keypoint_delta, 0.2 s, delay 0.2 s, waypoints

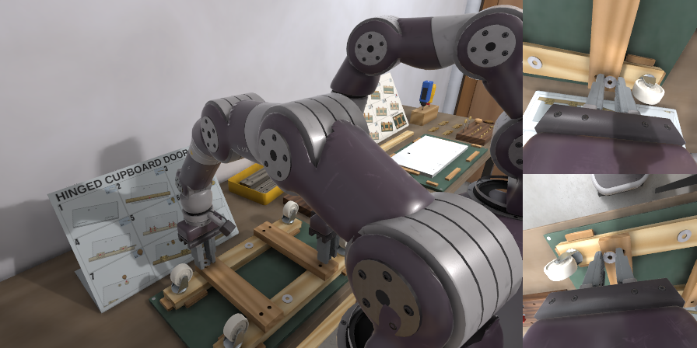R 147 570 643, 0 100 0, -73 0 -68, 23. L -155 570 634, 0 100 0, -73 0 -69, 23. Base. Camera 636, -1 47 88, 100 3 0

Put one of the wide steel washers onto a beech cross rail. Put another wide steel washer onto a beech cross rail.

R502509499505500508491500494 L500509500492501494508500507 B500500500
